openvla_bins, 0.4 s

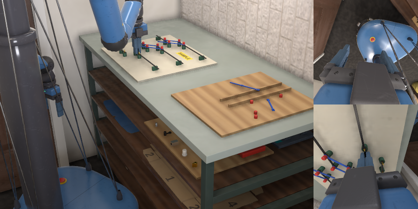R -89 -246 1968, 4 88 47, -90 23 -37, 5. L -471 27 1957, 4 89 46, 79 26 -56, 94. Base. Camera 1508, -4 -89 -46

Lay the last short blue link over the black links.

128 124 126 128 128 128 60 128 128 128 128 128 128 255 128 128 128
